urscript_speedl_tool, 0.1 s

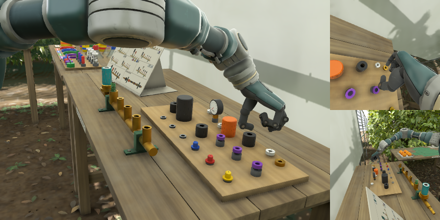R 243 286 647, -1 100 0, 100 1 -6, 20, tips 17 23 106, 17 71 108, 6 44 74, -10 41 66, -21 39 60. Base. Camera 369, 1 34 94, 100 -4 0

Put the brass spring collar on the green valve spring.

speedl(in_tool([-0.096, 0.151, 0.129, 0.00, 0.00, 0.05]), a=5)
rq_move(200)
set_thumb([0.000, 0.000, 0.000])
set_index([0.000, 0.000, 0.000])
set_middle([0.000, 0.000, 0.000])
set_ring([0.000, 0.000, 0.000])
set_little([0.000, 0.000, 0.000])
set_base([0.000, 0.000, 0.00])
